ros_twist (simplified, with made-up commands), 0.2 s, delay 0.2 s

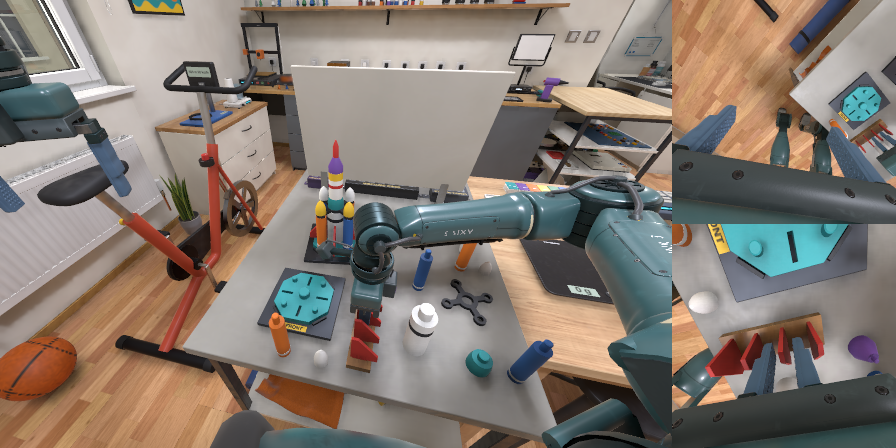R 367 -167 53, 0 0 -100, 86 -51 0, 22. L 486 218 324, 0 0 -100, 0 -100 0, 110. Base. Camera 112 -26 494, 75 -24 -62, -30 -95 0

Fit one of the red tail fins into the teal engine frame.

right_twist: {linear: {x: 0.001, y: 0.001, z: -0.002}, angular: {x: 0.00, y: 0.00, z: 0.00}}
right_gripper: {position: 0.000}
left_twist: {linear: {x: 0.000, y: 0.000, z: 0.000}, angular: {x: 0.00, y: 0.00, z: 0.00}}
left_gripper: {position: 0.110}
cmd_vel: {linear: {x: 0.000, y: 0.000}, angular: {z: 0.00}}
